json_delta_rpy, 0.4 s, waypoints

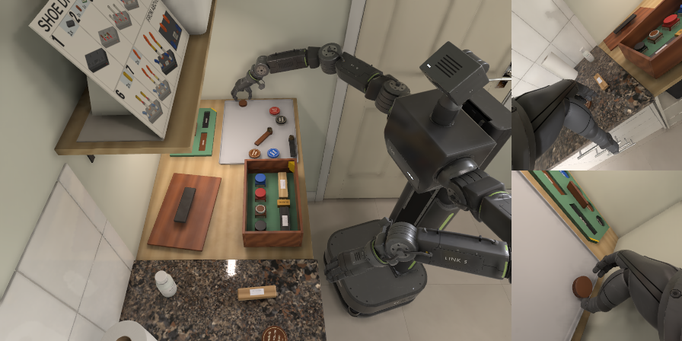R 510 -680 42, -3 -11 -99, 97 -25 0, 49, tips 13 8 104, 20 70 105, 6 70 105, -8 34 55, -18 33 50. L 469 283 191, 0 0 -100, -97 25 0, 81, tips 13 10 103, 18 -89 104, 3 -90 105, -11 -90 102, -24 -88 86. Base. Camera 780 581 1088, -15 -61 -78, -96 28 -3

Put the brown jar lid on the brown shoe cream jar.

{"right": {"position": {"x": 1.9, "y": 1.5, "z": -1.3}, "rotation": {"roll": -0.3, "pitch": -0.2, "yaw": -0.1}, "grip": 0.62, "thumb": {"thumb_x": 0.1, "thumb_y": -0.4, "thumb_z": 0.0}, "index": {"index_x": 0.0, "index_y": -0.2, "index_z": 0.0}, "middle": {"middle_x": 0.0, "middle_y": 0.1, "middle_z": 0.0}, "ring": {"ring_x": 0.0, "ring_y": 0.1, "ring_z": -0.6}, "little": {"little_x": 0.1, "little_y": 0.1, "little_z": 0.0}}, "left": {"position": {"x": -0.4, "y": 0.4, "z": 0.0}, "rotation": {"roll": -0.1, "pitch": 0.0, "yaw": 0.0}}, "base": {"forward": 0.0, "left": 0.1, "turn_left": 0.0}}
